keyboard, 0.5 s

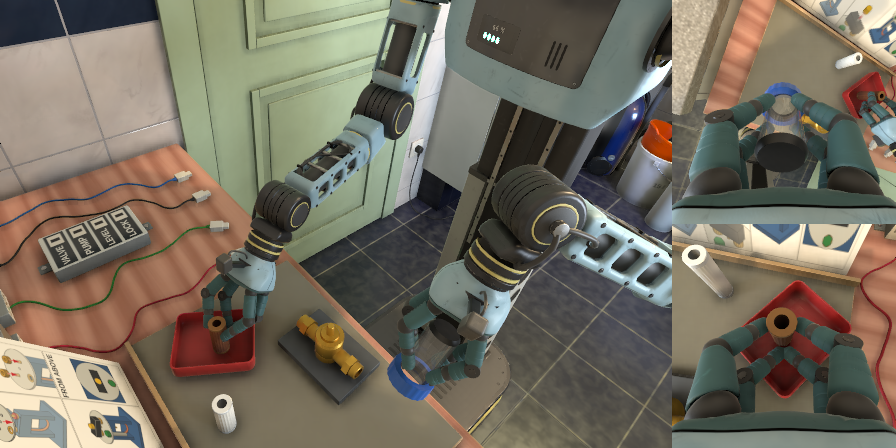R -143 623 412, -40 73 -55, -81 -1 59, 21, tips 19 -20 130, 19 17 131, -19 5 130, -19 -5 130. L 136 467 274, -36 91 -23, -87 -23 45, 15, tips 19 14 131, 19 -17 130, -19 -19 131, -19 17 131. Base. Camera 688, 4 68 73, 100 -7 0

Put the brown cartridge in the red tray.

R> f10 x15 L> x15 middle 0 0 1
